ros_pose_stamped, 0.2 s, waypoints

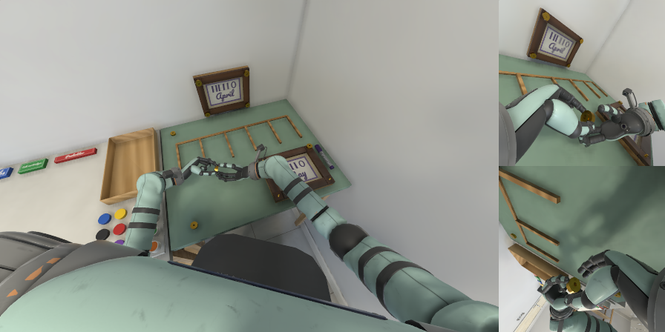R 388 195 90, -11 96 25, -12 24 -96, 44, tips 13 11 105, 18 68 105, 3 68 105. L 385 216 97, 11 -96 -26, -99 -14 9, 11, tips 13 -23 104, 13 -55 105, 5 -38 53. Base. Head 12 53. Camera 99 17 615, 52 12 -84, 21 -98 -1
right_pose: {position: {x: 0.3882, y: 0.1950, z: 0.0900}, orientation: {x: -0.611, y: -0.008, z: 0.082, w: 0.788}}
right_gripper: {position: 0.0437}
right_thumb: {thumb_x: 0.0126, thumb_y: 0.0113, thumb_z: 0.1045}
right_index: {index_x: 0.0176, index_y: 0.0675, index_z: 0.1051}
right_middle: {middle_x: 0.0035, middle_y: 0.0676, middle_z: 0.1050}
left_pose: {position: {x: 0.3850, y: 0.2159, z: 0.0969}, orientation: {x: 0.616, y: -0.500, z: 0.436, w: 0.424}}
left_gripper: {position: 0.0105}
left_thumb: {thumb_x: 0.0125, thumb_y: -0.0234, thumb_z: 0.1043}
left_index: {index_x: 0.0126, index_y: -0.0553, index_z: 0.1045}
left_middle: {middle_x: 0.0055, middle_y: -0.0379, middle_z: 0.0528}
base: {forward: 0.0000, left: 0.0000, turn_left: 0.000}
head: {pan: 0.211, tilt: 0.932}

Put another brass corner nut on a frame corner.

right_pose: {position: {x: 0.3875, y: 0.2035, z: 0.0922}, orientation: {x: -0.611, y: -0.008, z: 0.081, w: 0.787}}
right_thumb: {thumb_x: 0.0127, thumb_y: 0.0112, thumb_z: 0.1045}
right_index: {index_x: 0.0176, index_y: 0.0676, index_z: 0.1051}
right_middle: {middle_x: 0.0035, middle_y: 0.0677, middle_z: 0.1050}
left_pose: {position: {x: 0.3850, y: 0.2160, z: 0.0970}, orientation: {x: 0.616, y: -0.500, z: 0.436, w: 0.424}}
left_gripper: {position: 0.0000}
left_thumb: {thumb_x: 0.0133, thumb_y: -0.0326, thumb_z: 0.1014}
left_index: {index_x: 0.0139, index_y: -0.0462, index_z: 0.1019}
left_middle: {middle_x: 0.0055, middle_y: -0.0379, middle_z: 0.0527}
base: {forward: -0.0001, left: 0.0001, turn_left: 0.000}
